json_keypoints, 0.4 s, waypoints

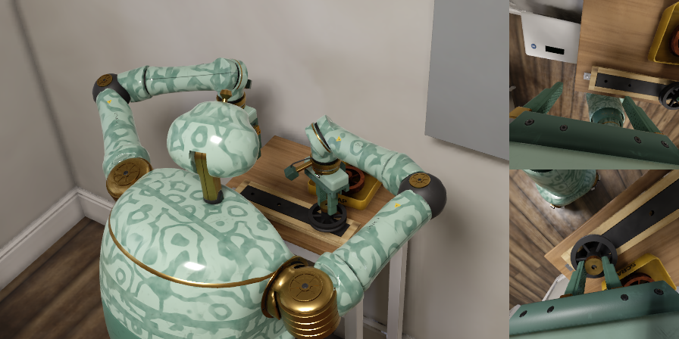R 467 27 83, 0 0 -100, 23 97 0, 29. L 435 287 153, -1 0 -100, 13 -99 0, 110. Base. Camera -486 -813 1294, 50 57 -65, 69 -71 -9
{"right": {"points": [467.0, 26.8, 202.8, 461.3, 3.3, 82.8, 472.7, 51.1, 82.9]}, "left": {"points": [436.2, 287.6, 272.7, 443.7, 222.8, 152.9, 427.2, 351.4, 152.5]}, "base": [0.0, 0.0, 0.000]}

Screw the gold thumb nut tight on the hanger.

{"right": {"points": [466.5, 25.6, 202.8, 446.1, 16.6, 83.0, 485.1, 35.0, 82.7]}, "left": {"points": [436.4, 287.4, 272.8, 443.4, 221.9, 153.4, 427.5, 350.5, 152.2]}, "base": [-0.1, 0.0, 0.000]}
